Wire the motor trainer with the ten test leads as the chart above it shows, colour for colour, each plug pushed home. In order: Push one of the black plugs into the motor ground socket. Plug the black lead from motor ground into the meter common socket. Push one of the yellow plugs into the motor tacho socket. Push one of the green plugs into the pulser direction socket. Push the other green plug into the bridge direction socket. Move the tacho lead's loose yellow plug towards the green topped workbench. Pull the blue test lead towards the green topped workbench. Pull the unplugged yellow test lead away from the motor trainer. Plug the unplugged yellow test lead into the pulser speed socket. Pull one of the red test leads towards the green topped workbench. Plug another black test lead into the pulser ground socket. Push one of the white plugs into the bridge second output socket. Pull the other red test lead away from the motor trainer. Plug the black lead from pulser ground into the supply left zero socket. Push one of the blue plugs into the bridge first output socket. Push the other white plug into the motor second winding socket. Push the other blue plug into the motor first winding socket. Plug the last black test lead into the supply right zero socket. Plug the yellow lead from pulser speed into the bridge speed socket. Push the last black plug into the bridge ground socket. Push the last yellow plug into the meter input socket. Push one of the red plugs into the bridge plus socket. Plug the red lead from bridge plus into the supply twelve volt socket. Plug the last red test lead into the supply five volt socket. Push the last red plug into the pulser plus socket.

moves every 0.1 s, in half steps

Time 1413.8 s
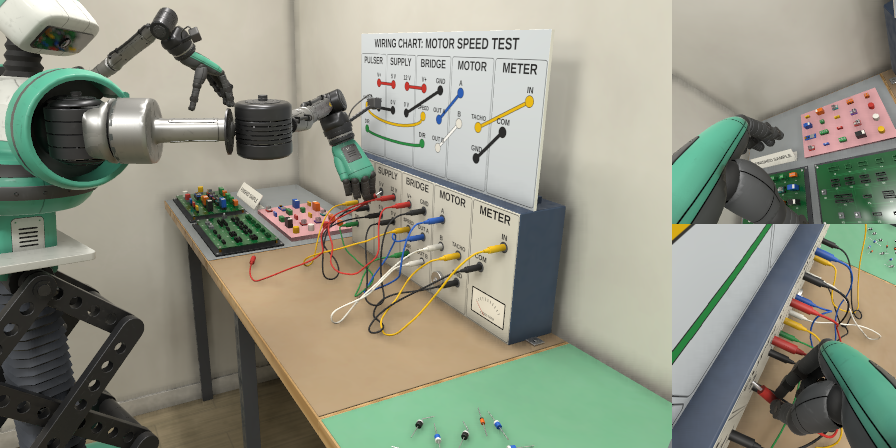C519 R516589563515589543539535415000t515540624i516556625m506543574r491540566l479539560e468539486 L417542621500600500430500428096t515512623i521394624m504394625r487393622l472396602e328533628

Rt500504500i501496500
Rt500503499i500497499
Rt500504499i500495499m500500498r499500498l500500498
Rt500504499m500500497r500500497
Rm500500497r500500497l500500497
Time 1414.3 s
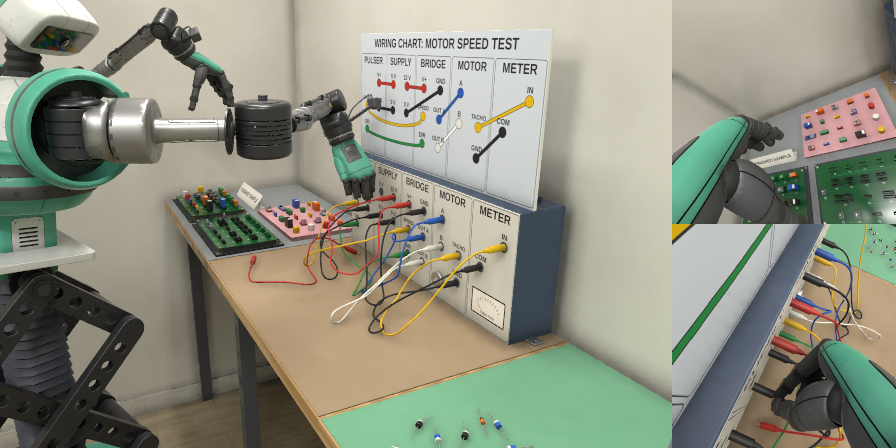C519 R516589563515589543539535415000t515542624i516553626m506544572r490540563l479539558e468539486 L417542621500600500430500428096t515512623i521394624m504394625r487393622l472396602e328533628

Rt501504499m500500497r500501497
Rt501505498i501496498m500500497l500501498
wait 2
Rt500504499
hold
Ri500496499
R487494499t500502499i500498500
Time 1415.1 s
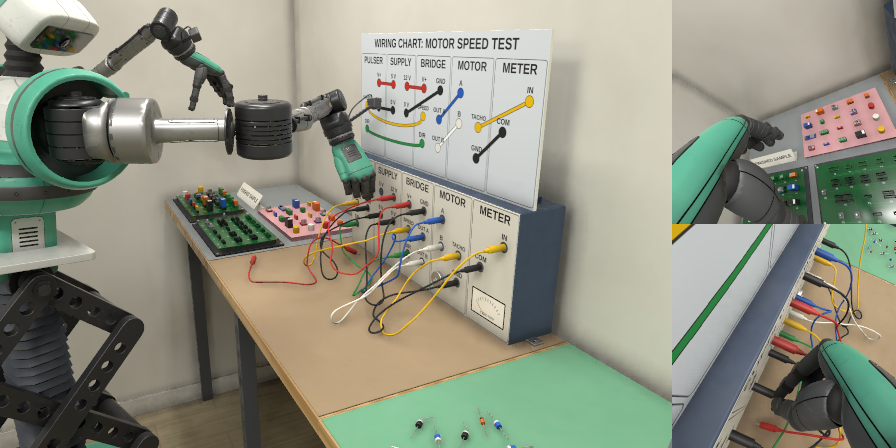C519 R516589563515589543539535415000t515542624i517554625m506544568r490541561l478540555e468539486 L417542621500600500430500428096t515512623i521394624m504394625r487393622l472396602e328533628

R463486499t500495500i499503500m500500502r500500502l501500501
R444482497494496499500t500488500i499510500m500501503r500499503l501499503
R432482492484488500500t500487500i499511500m500501504r500498503
R428490487476484502500m500500502r500499503l500499503
R425500481474482501500m500500502e500486500
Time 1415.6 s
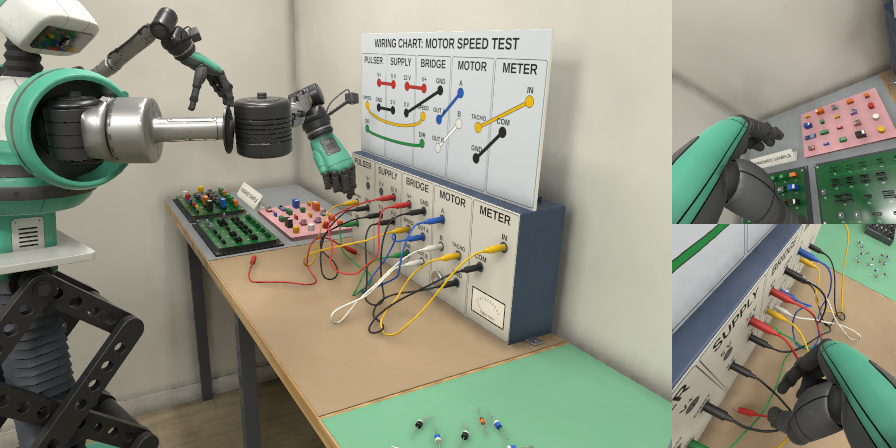C519 R502585562513593536545527415009t515530624i515564625m506544572r490539565l479539559e468537485 L417542621500600500430500428096t515512623i521394624m504394625r487393622l472396602e328533628

R428514476472480500500e500494500
R435530473470480499500m500500501e500504500
R445546474472480497500m500499501e499514509
R459558475474482496500e499516509
R470558480479486497500
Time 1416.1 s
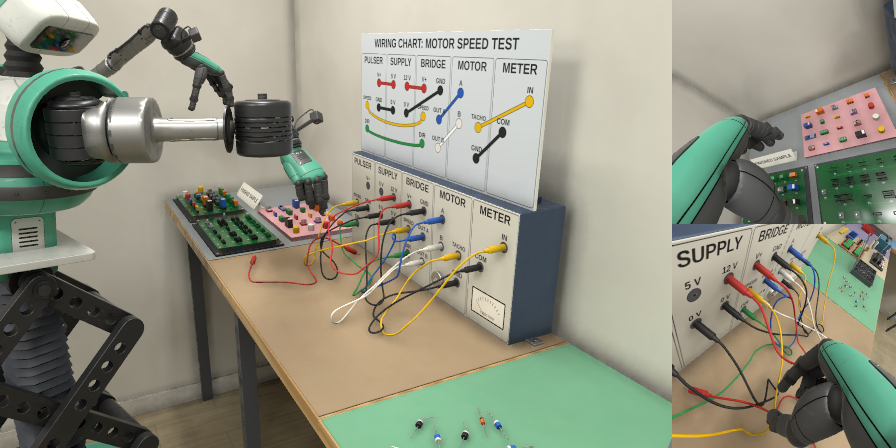C519 R487594555511598515559506420011t515528624i515565626m506544574r490540566l479539560e468538485 L417542621500600500430500428096t515512623i521394624m504394625r487393622l472396602e328533628

R476552481488492497500
R484536488496496500500
R492518493
hold
hold
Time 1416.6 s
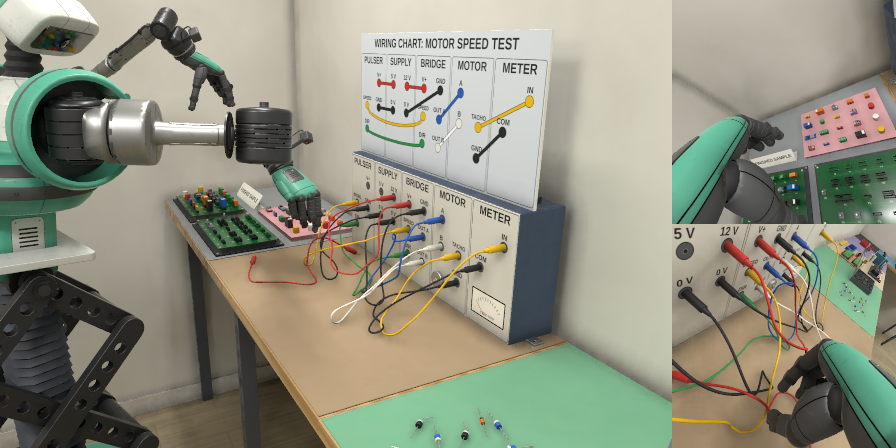C519 R484602552511599510563501422011t515528624i515565626m506543574r490540566l479539560e468541485 L417542621500600500430500428096t515512623i521394624m504394625r487393622l472396602e328533628

hold
R507518504502500497500t500501500i500498500
R514536508504500493500t500504499i500495499m500500498r500501499l500500499
R512544507t500502500i500498500m500500501r500500501l501500500
R505536503t500502500i500497499m500501500r500501500
R500520500t500502500i500497499m500500498r500500498l500500498
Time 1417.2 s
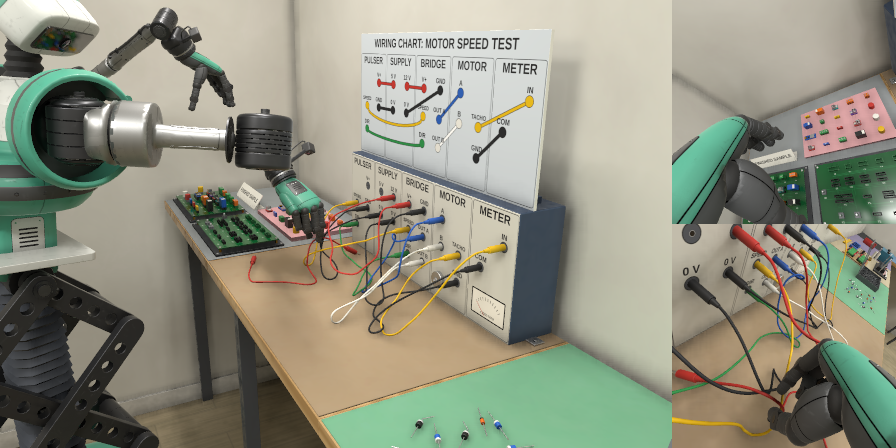C519 R486610553514598511562500422007t515530624i515562625m506544574r490540566l479539559e468545487 L417542621500600500430500428096t515512623i521394624m504394625r487393622l472396602e328533628

R500506500t500499500i500499500m499500500r499500500l499500500
Rt500500501i500502501m500500501r500500501l500500501
Rm500500502
Rt500502500i500499500
Rt500506500i500495500
Rt500506500
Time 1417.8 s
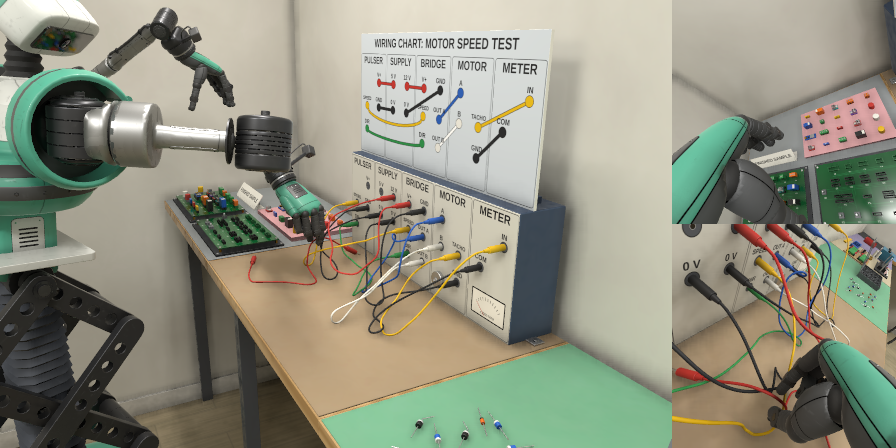C519 R486611553514598511563500422004t515533624i516560625m506544574r490540566l479539560e468545487 L417542621500600500430500428096t515512623i521394624m504394625r487393622l472396602e328533628

Rt500505500i500495500
Rt500505500i501495500
Rt500505500i501495500
Rt500505500i501495500
Rt500507500i501494499
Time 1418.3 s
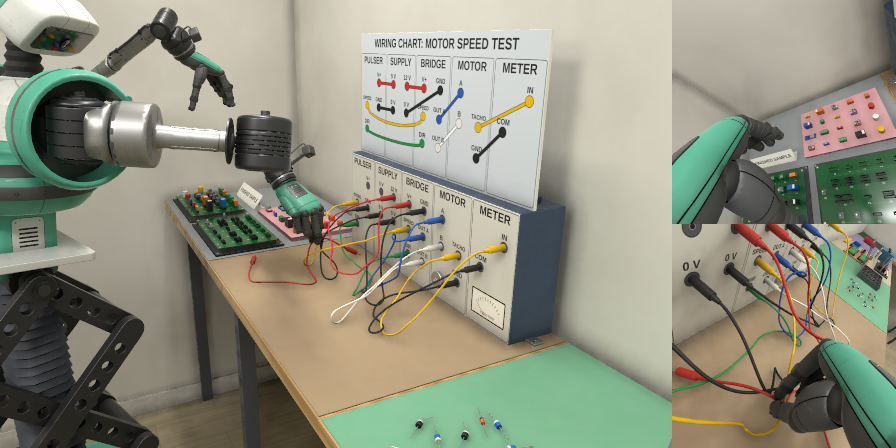C519 R486611553514598511563500422000t515538625i516555626m506544574r490540566l479539560e468545487 L417542621500600500430500428096t515512623i521394624m504394625r487393622l472396602e328533628

Rt500508499i501493498
Rt500508499
Rt500508497i501491497m500500499r500500499l500500499
Rt501514495i502484494m500500497r500500497l500500497
Rt501517494i503480493l501500497
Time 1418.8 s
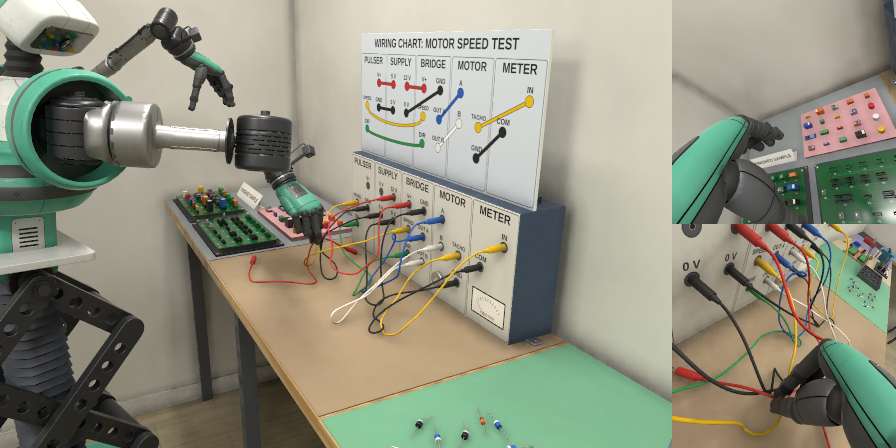C519 R486611553514598511562500422000t515541626i516554626m506544573r490540565l479539559e468545487 L417542621500600500430500428096t515512623i521394624m504394625r487393622l472396602e328533628

Rm500500497r500500497
Rm500500497r500500497l501501497
Rm500500497
Rm500500497r500500497
R498498499m500500497r500500497l500500498
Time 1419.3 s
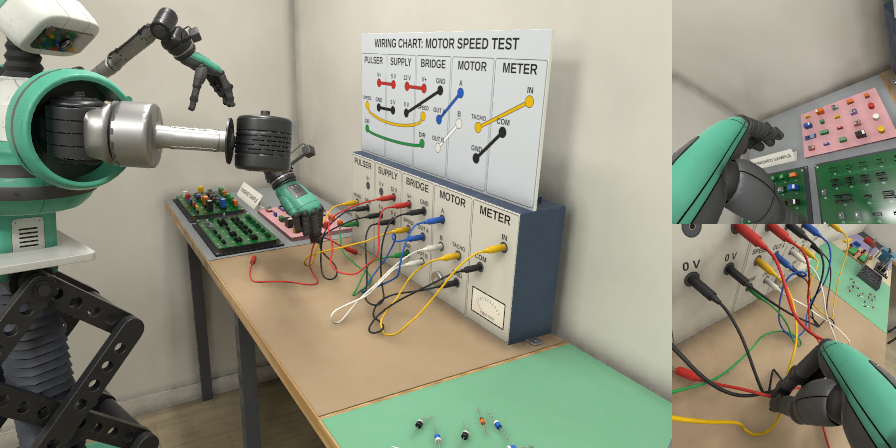C519 R486611553514598511562500422000t517542626i520551626m506544569r490540561l479540555e468545487 L417542621500600500430500428096t515512623i521394624m504394625r487393622l472396602e328533628

R497492498m500500497l500500498
R494482494m500500497r500501497l500500498
R492476493m500500497l500501498
R492474493r499501498e502484492
R492476493m500501498r499501499
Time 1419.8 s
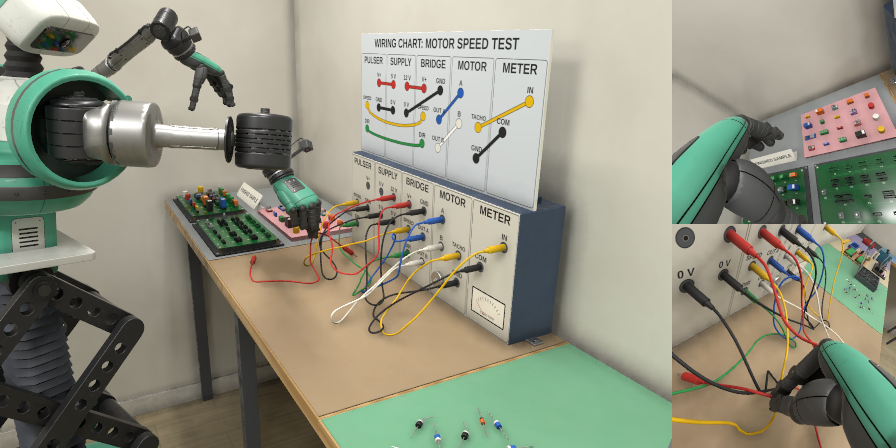C519 R485607552514598511563500422000t517542626i520551626m506544564r490541557l479541552e468543485 L417542621500600500430500428096t515512623i521394624m504394625r487393622l472396602e328533628

R494476494l500501499
R496484495r500502499
hold
hold
hold
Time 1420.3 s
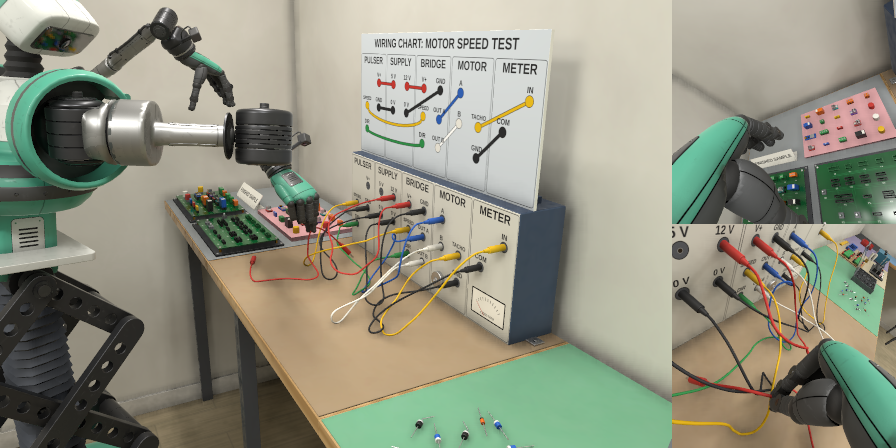C519 R484604551514598511562500422000t517542626i520551626m506545563r490543556l478542551e468542484 L417542621500600500430500428096t515512623i521394624m504394625r487393622l472396602e328533628

hold
hold
hold
R494484494t500519493i500482492
R487468490t500521492i500480491
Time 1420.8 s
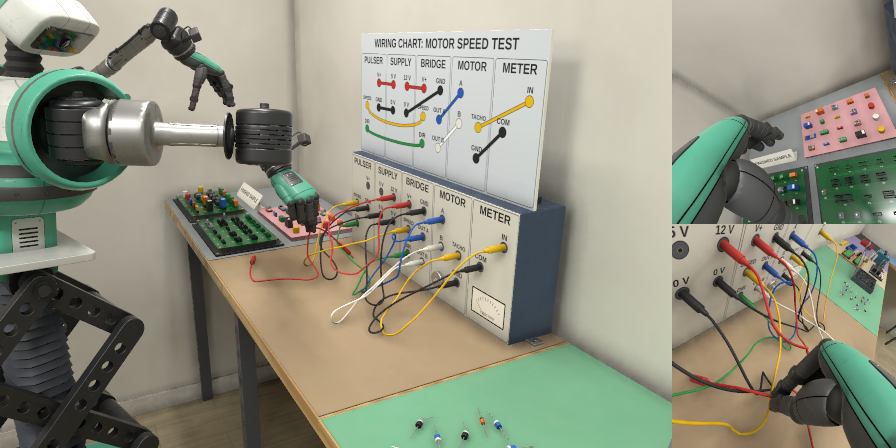C519 R484603551514598511562500422000t517542626i520551626m506545563r490543556l478542551e468542484 L417542621500600500430500428096t515512623i521394624m504394625r487393622l472396602e328533628

R485458486
R483458485
R483458485e501472487
R481460484e500462488
R482462480e499462486
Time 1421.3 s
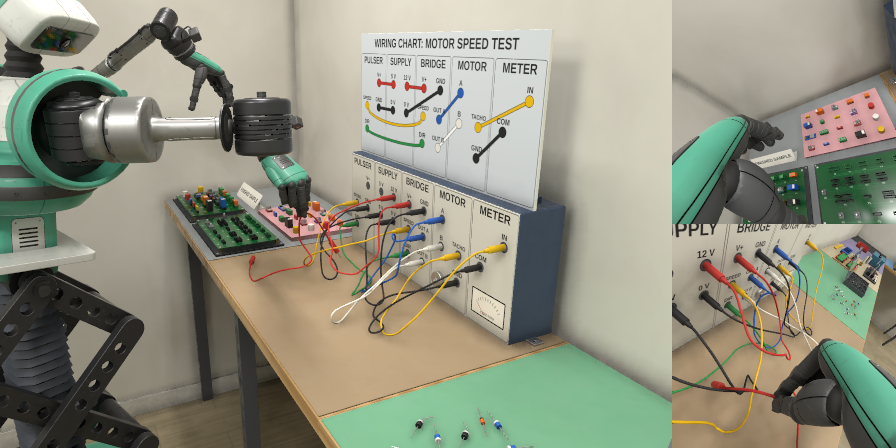C519 R479592548514598512563501422000t514543625i517552626m506545563r490543556l478542551e468536480 L417542621500600500430500428096t515512623i521394624m504394625r487393622l472396602e328533628

R479466476e498464485
R475472471500498500500e497466477
R474474470500496500500e495466476
R474478470e495468476
R474476470500498500500e493468480
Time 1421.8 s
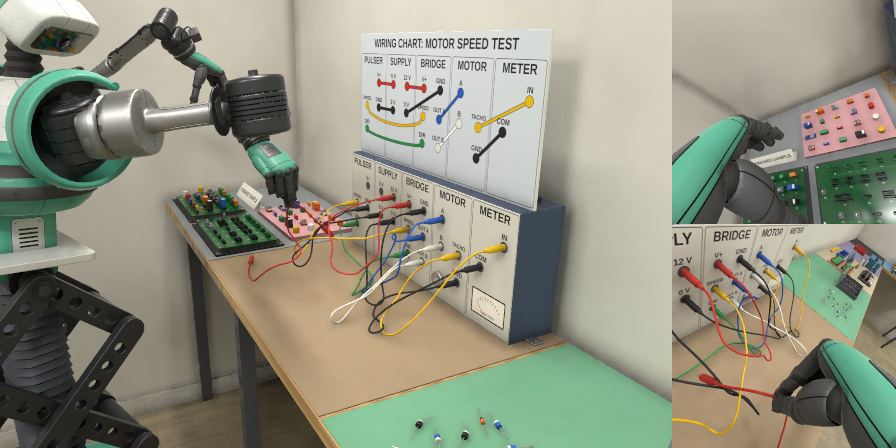C519 R473585541514598512564501423000t514543625i517552626m506545563r490543556l478542551e468527474 L417542621500600500430500428096t515512623i521394624m504394625r487393622l472396602e328533628

R474476470500498500500e493470477 Le500502500
R476478474e494474475
R485486482499498502500e494480487
Re498494496
hold
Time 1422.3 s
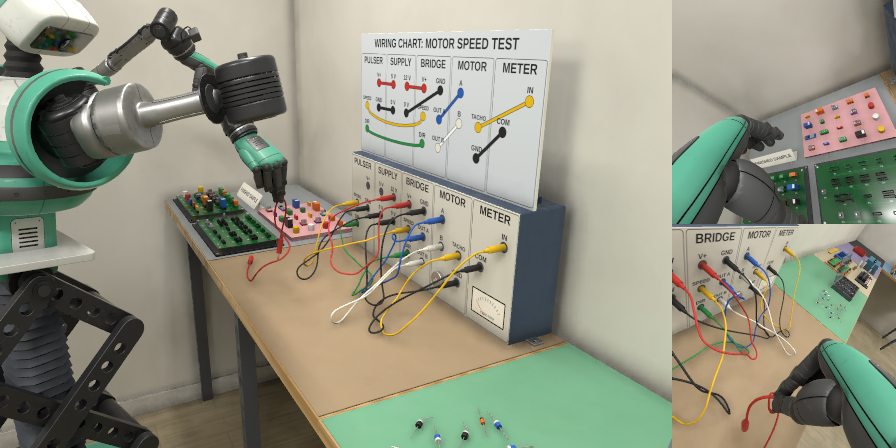C519 R468581536513598513565501424000t514543625i517552626m506545563r490543556l478542551e466522470 L417542621500600500430500428096t515512623i521394624m504394625r487393622l472396602e328533628

hold
hold
hold
hold
hold
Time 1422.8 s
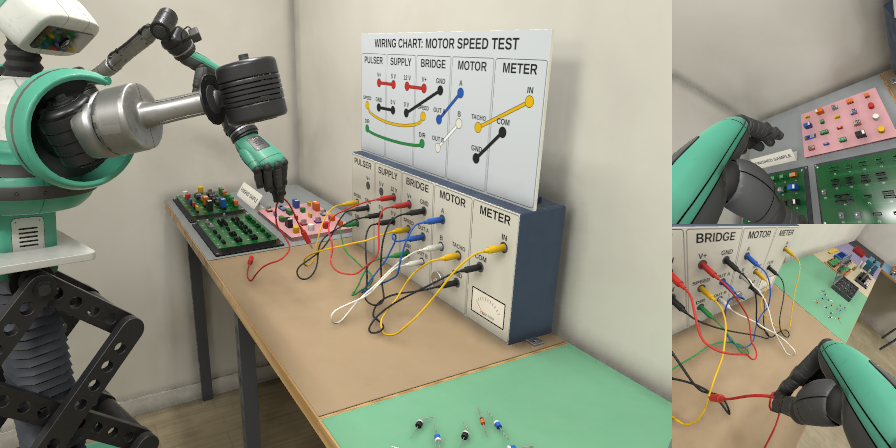C519 R468581536513598513565501424000t514543625i517552626m506545563r490543556l478542551e466522470 L417542621500600500430500428096t515512623i521394624m504394625r487393622l472396602e328533628

hold
hold
hold
hold
hold
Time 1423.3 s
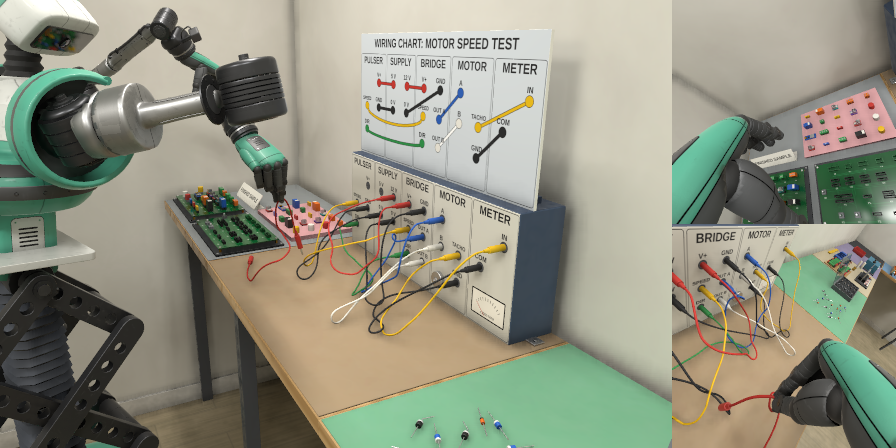C519 R468581536513598513565501424000t514543625i517552626m506545563r490543556l478542551e466522470 L417542621500600500430500428096t515512623i521394624m504394625r487393622l472396602e328533628

hold
hold
hold
hold
hold
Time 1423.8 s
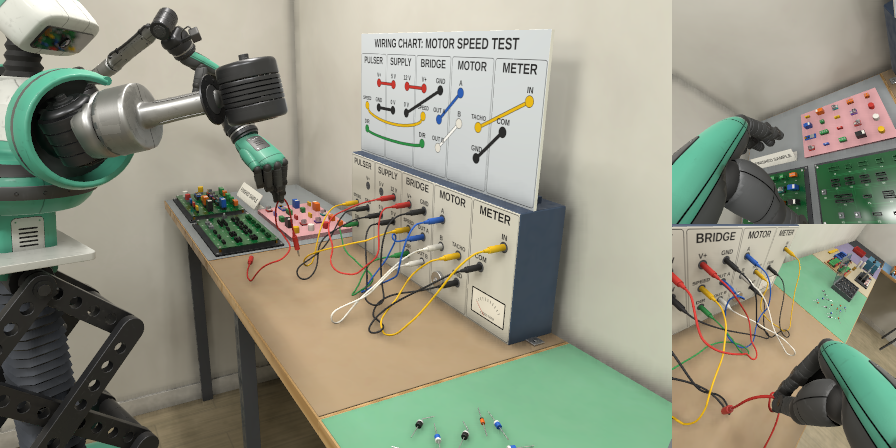C519 R468581536513598513565501424000t514543625i517552626m506545563r490543556l478542551e466522470 L417542621500600500430500428096t515512623i521394624m504394625r487393622l472396602e328533628

hold
hold
hold
hold
R501500498
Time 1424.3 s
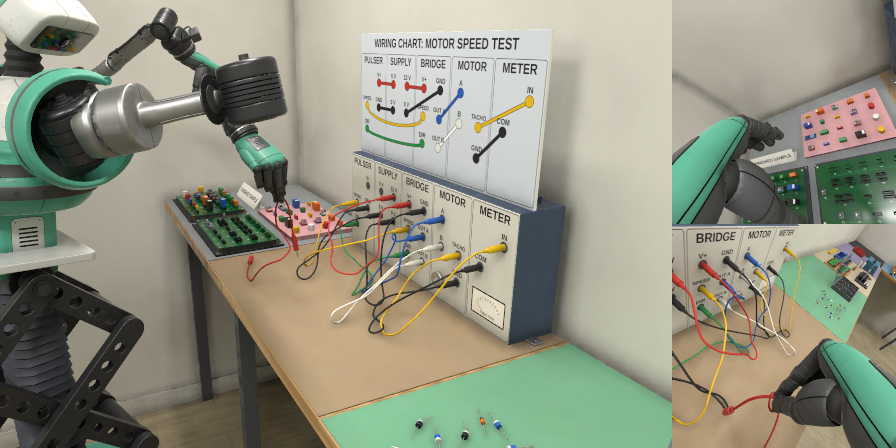C519 R468581536513598513565501424000t514543625i517552626m506545563r490543556l478542551e466522470 L417542621500600500430500428096t515512623i521394624m504394625r487393622l472396602e328533628

R506502485e496492484
R514506469e492488467
R517506459499500502500
R518508457
R520510458497500501500
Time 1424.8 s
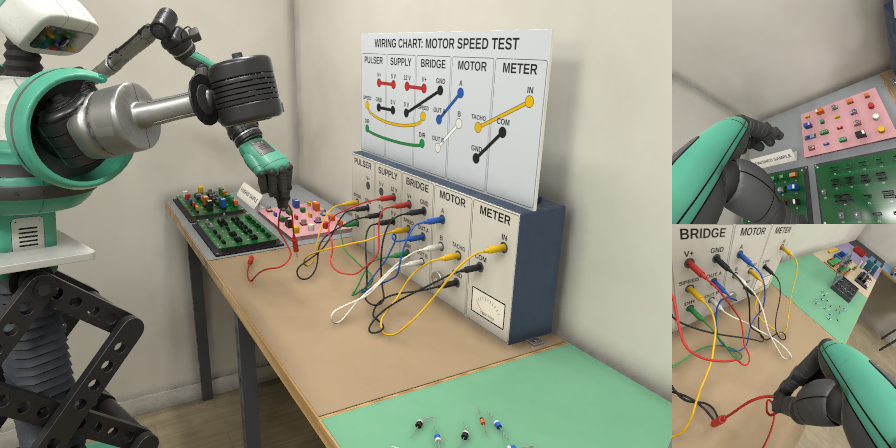C519 R471582530512598512565501424000t514543625i517552626m506545563r490543556l478542551e465522462 L417542621500600500430500428096t515512623i521394624m504394625r487393622l472396602e328533628

R519512460
R512516468497502501500
R508520475
R506526478
R505528480499500502500
